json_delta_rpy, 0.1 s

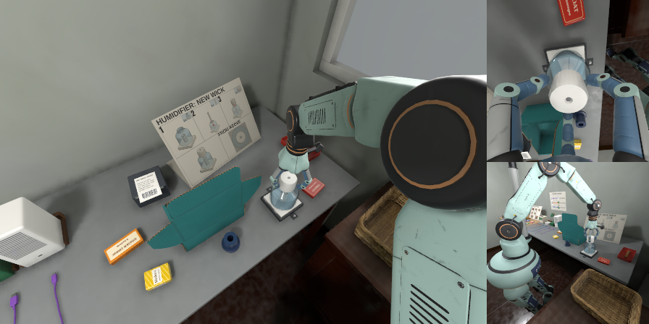R 470 204 150, -1 -1 -100, -97 -23 1, 66, tips 0 -41 147, 36 20 147, -35 21 146. Base. Head 17 50. Camera 45 232 720, 61 18 -77, 29 -96 0

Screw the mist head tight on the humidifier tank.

{"arm": {"position": {"x": 0.0, "y": 0.0, "z": -0.5}, "rotation": {"roll": 0.0, "pitch": 0.0, "yaw": -0.9}, "grip": 0.40}}
